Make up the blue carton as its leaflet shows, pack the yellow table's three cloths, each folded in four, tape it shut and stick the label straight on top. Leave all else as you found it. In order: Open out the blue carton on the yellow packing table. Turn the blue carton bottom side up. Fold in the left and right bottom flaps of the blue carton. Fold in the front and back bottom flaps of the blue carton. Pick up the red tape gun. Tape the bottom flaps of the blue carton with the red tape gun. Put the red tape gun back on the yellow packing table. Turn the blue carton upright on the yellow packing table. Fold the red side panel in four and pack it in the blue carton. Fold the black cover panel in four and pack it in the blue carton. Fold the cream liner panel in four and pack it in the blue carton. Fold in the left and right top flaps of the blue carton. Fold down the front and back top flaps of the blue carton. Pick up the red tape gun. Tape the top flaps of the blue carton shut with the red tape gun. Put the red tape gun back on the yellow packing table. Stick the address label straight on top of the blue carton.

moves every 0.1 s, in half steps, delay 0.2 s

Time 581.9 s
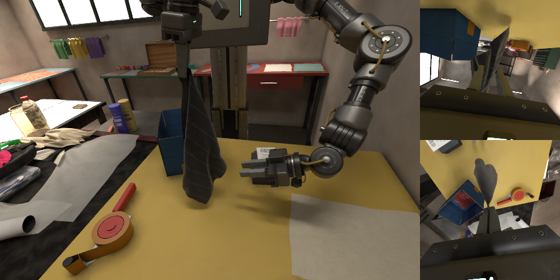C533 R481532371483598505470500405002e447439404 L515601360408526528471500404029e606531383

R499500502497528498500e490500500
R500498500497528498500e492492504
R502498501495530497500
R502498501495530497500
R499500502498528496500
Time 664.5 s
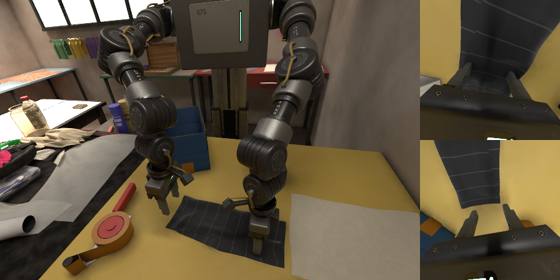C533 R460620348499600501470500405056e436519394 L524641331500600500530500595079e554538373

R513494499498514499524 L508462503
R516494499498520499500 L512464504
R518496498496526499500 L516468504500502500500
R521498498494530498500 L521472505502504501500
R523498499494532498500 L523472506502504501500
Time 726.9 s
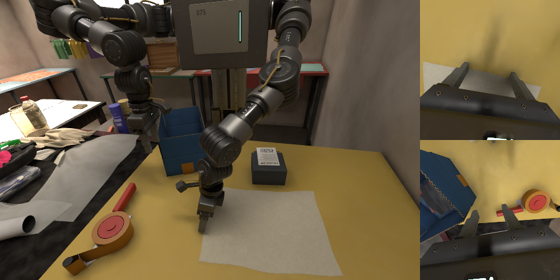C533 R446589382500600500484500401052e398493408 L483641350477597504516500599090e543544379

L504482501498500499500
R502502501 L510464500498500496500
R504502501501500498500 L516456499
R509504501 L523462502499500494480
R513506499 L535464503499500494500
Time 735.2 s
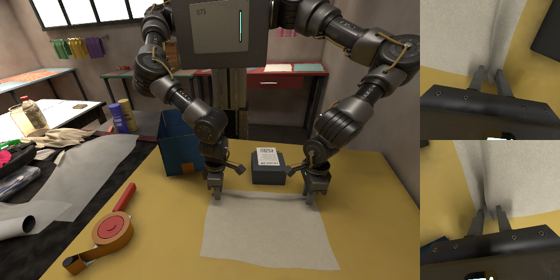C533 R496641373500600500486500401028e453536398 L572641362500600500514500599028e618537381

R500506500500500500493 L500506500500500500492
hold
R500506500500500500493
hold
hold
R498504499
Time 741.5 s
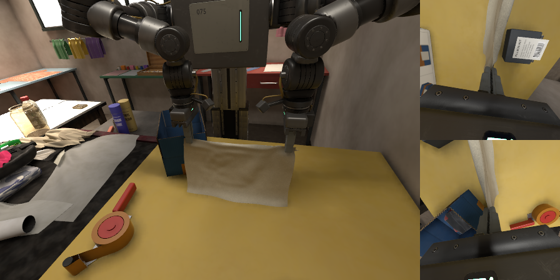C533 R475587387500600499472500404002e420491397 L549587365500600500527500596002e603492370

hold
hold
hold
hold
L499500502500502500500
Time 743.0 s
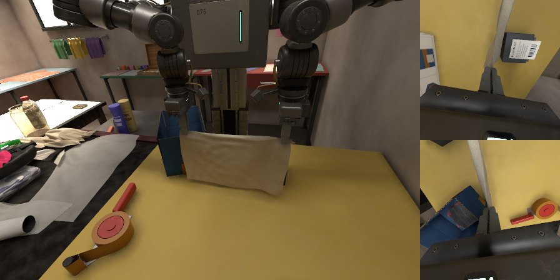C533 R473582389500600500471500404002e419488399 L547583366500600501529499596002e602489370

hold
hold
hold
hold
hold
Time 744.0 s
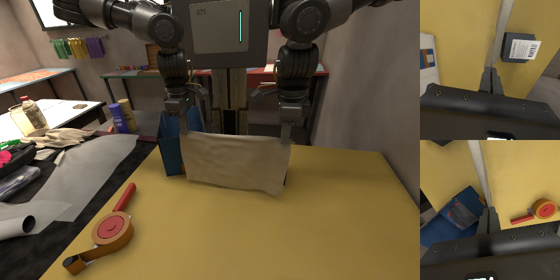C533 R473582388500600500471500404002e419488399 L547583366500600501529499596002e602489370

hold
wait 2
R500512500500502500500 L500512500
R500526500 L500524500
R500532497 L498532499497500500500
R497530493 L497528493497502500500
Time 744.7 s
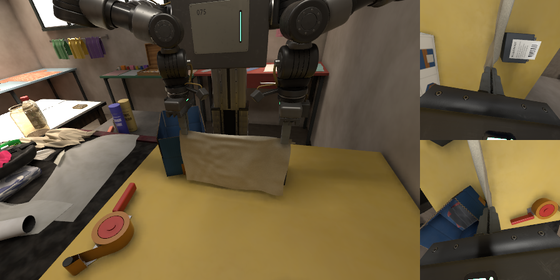C533 R473584389500600500470500404002e419490398 L547584366500600501529499596002e601491369

R496524485 L494524484
R493522475 L493520475
R489518467 L491518469
R487518463 L488518465
R487518463 L486516461
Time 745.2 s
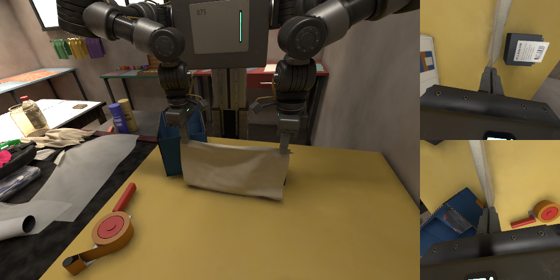C533 R472591385500600500470500404002e419495397 L546591362500600500530500595002e599495368

R488518465 L487516463
R488516465 L488518465
R490518466 L490520466497500500500
R489520467497500500500 L490520466
R489522467496500502500 L489520467496500502500e485508497
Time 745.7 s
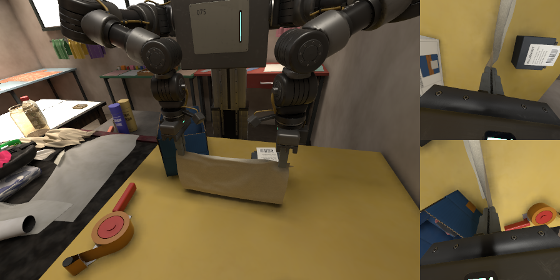C533 R469595375500600500470500404002e420498397 L542595352500600500530500595002e594499367

R489520467 L489520467
R491520469497500500500 L489520467497500500500
R489520467 L491520469497500500500
R489524467497500500500 L491522469
R489526467496500502500 L489524467496500502500
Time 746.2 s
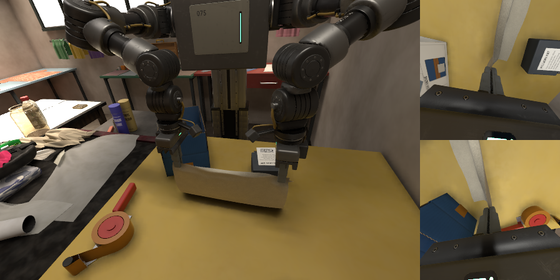C533 R467601367499600498471498404002e422502396 L540601344499600498530502595002e589502366

R490526466 L489528467
R490528466497502500500 L488528465497500500500
R490530466497502500500 L488528465497500500500
R487530466497500500500 L488530465
R488528465496500502500 L487530466497500500500
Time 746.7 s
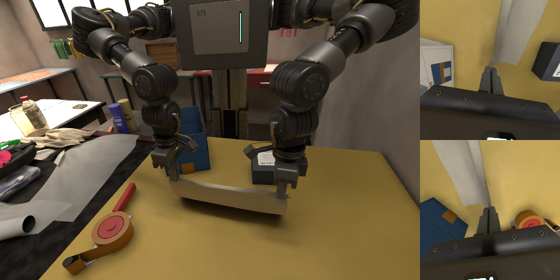C533 R464608358499600496470496405002e425508395 L537608335499600496530504595002e583508365

R490530466496500502500 L490530466494500501500
R491528469 L489526467
R492518480497500500500 L495518479
hold
R498500499498500499500
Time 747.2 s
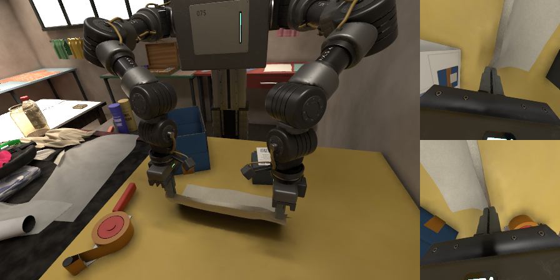C533 R461615350498600494470494405002e430514394 L534615327498600493530507595002e576514365

hold
hold
hold
hold
hold
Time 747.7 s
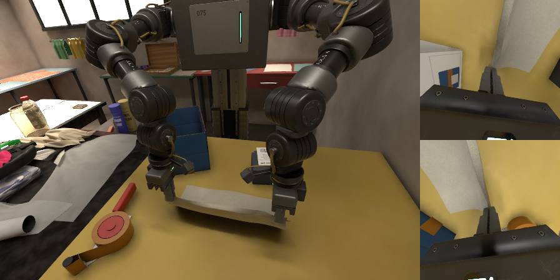C533 R461616349498600493470493405002e430514394 L534615326498600493530508595002e576514365

hold
hold
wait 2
R500510503 L499512502
R501522506 L499524504
R501530506503500500500 L500532507503500500500
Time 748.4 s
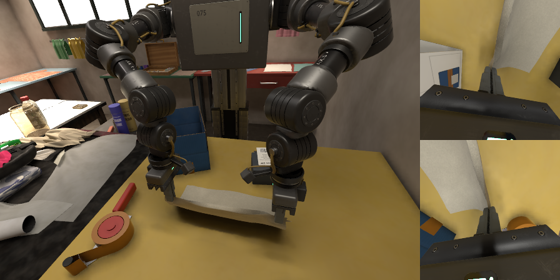C533 R461616349498600493470493405002e430514394 L534615326498600493530508595002e576514365

R501532506 L501530506
R503530507 L500528507e489514502
R502526511 L502524511501500498500
R504520515500500500500 L502518514
R505514521501500498500 L506516519
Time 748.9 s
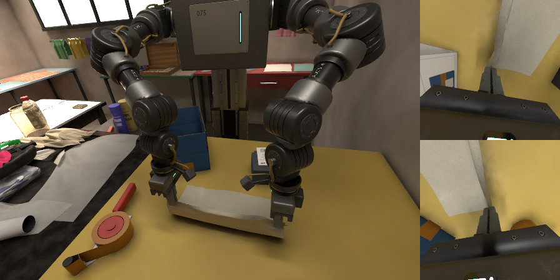C533 R461623351498600495470495405002e432519395 L534623328498600494530506595002e574519366

R508510523 L508512523
R507510525503500500500 L509510526503500500500
R507510527 L506508526
R507510527 L506510526503500500500
R507510525503500500500 L509510526
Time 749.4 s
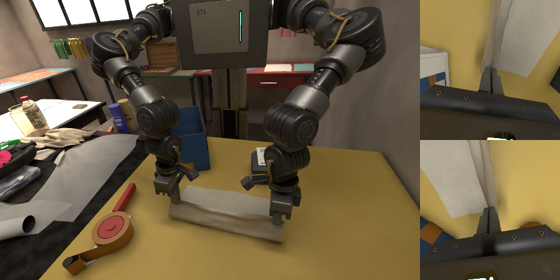C533 R463627356499600496470496405002e430521396 L536626333499600496530505595002e577521366

R507510525 L509510526503500500500
R507510525504500498500 L507512525
R508512523 L507512525504500498500
R508512523504500498500 L507512525504500498500
R509514526 L507512525
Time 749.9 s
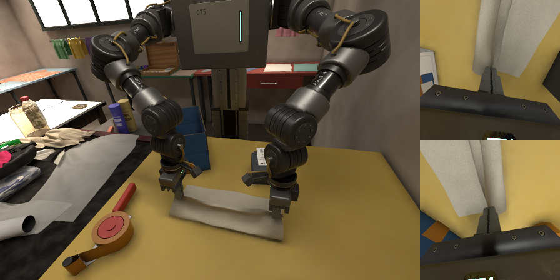C533 R465629362500600498470498404002e428523396 L538629340499600497530503595002e580522366

R507514525 L509514526503500500500
R509514526 L509516526
R508514523 L508516523
R506516519 L506518519
R502520514 L503518512
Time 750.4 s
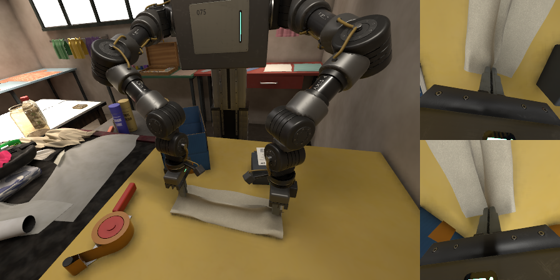C533 R467633369500600500471500404002e427526397 L539633346500600500530500596002e583525367

R501520508 L503518507
R500518500 L500518500
R500518497 L500518497
L498512499
hold
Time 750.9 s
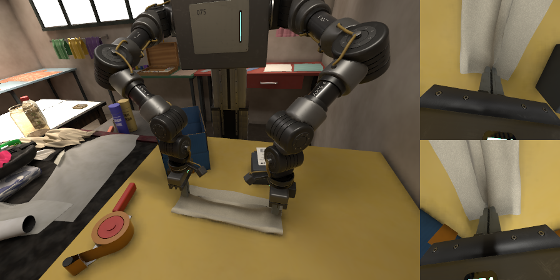C533 R467638371500600500471500404002e428529398 L540638348500600500530500596002e582528368

hold
hold
R500500500
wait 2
L500500500
hold
R500502500 L500504500
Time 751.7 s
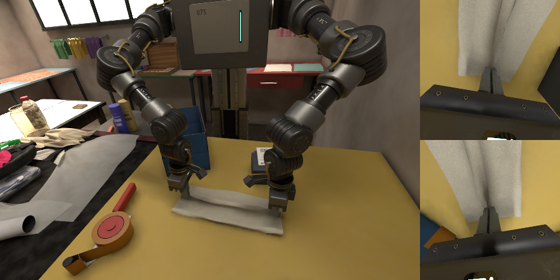C533 R467639371500600500471500404002e428530398 L540639348500600500530500596002e582529368

R500510497 L500510497
R498512496 L498512496
hold
hold
hold
hold
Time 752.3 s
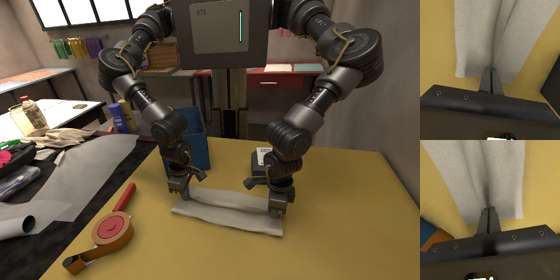C533 R467641370500600500471500404002e429531398 L540640347500600500530500596002e581530368

R500502500 L502502501
R500506500 L500506500
L500506500
R500506500 L500506500
hold
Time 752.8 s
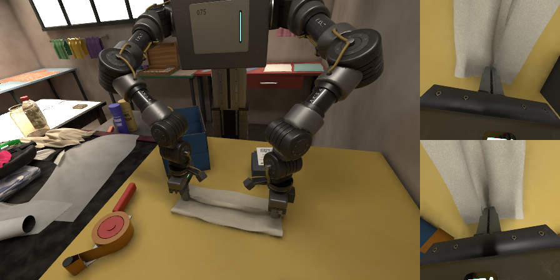C533 R467641370500600500471500404002e429532398 L540641347500600500530500596002e581531368

L500504500
R500504500
hold
hold
hold
L500502500
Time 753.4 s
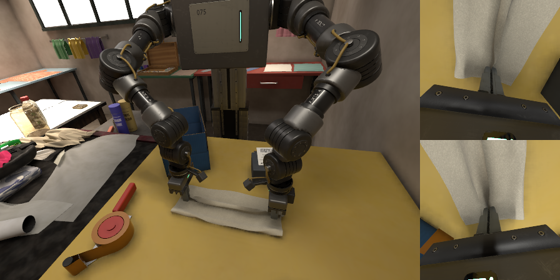C533 R467641370500600500471500404002e430532398 L540641347500600500530500596002e581531368

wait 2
R500502503500500500514 L502502501500500500514
R501502506500500500507 L502502504500500500507
R501502508502502501511 L503502507500500500511
R503502510 L503502510
R505502511500500500511 L505504511500500500507
R505504511 L503502510
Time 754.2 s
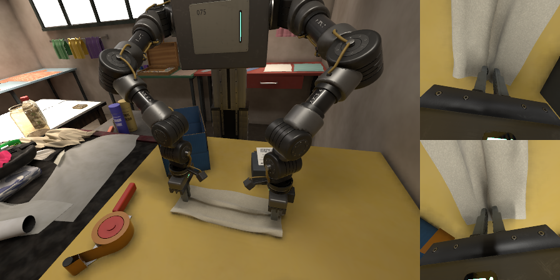C533 R467641371500600500470500405015e430532398 L540641348500600499529501596013e582531368

R503504510500500500507 L502502511500500500508
R503502510 L502504511
R502502511500500500508 L503504510502502501508
R502504511 L505504511
R503504510501500498507 L505502511500500500507
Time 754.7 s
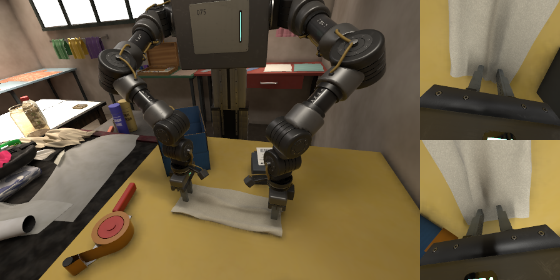C533 R468641374500600500470500405037e429532398 L541641351500600500530500595037e583531368

R503502510 L505502511
R503502510500500500508 L503504510500500500508
R503504510 L503504510
R501504508
L502502504
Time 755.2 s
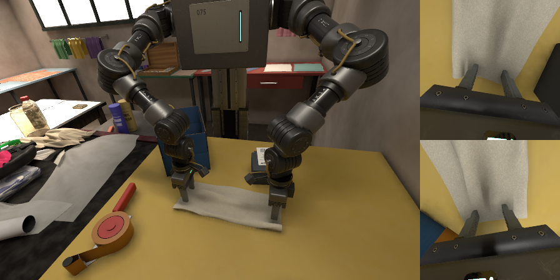C533 R469641376500600500470500405052e428532399 L542641353500600499530501595052e585531369

R500502503
L500504503
hold
hold
R499490502500500500504 L502490501500500500504
R500476500 L502476501
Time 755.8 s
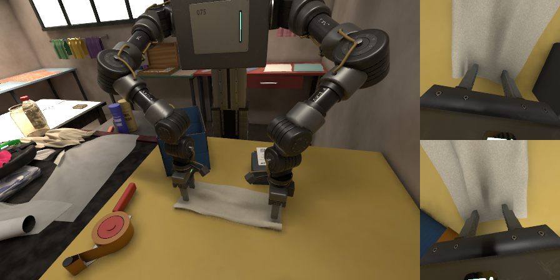C533 R469641376500600500470500405052e428532399 L542641353500600500530501595052e585531369

R498466499 L500466500
R500464500502500501504 L499464502501498498500
R502458497502502501500 L498456499
R509452491500506500500 L500450500
R510448490500508500500 L500448500
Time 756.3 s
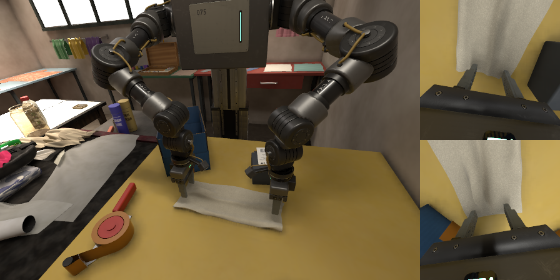C533 R469633376500600500470500405060e426526398 L542633354500600500529500596056e587526368

R511446491500508500500 L500448500
R510446490500508500500 L500446500
R509450491500508500500 L500450500e508460496
R506468495 L500468500
L500488500
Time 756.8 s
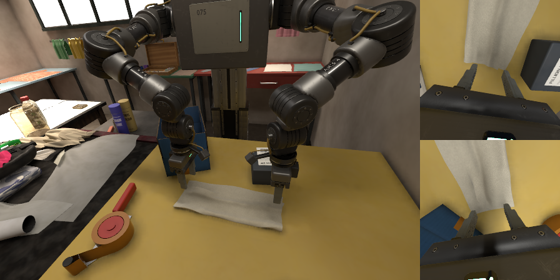C533 R472620373500600500463500407060e425518396 L542620354500600500529500596056e591517366

hold
hold
hold
hold
hold
hold
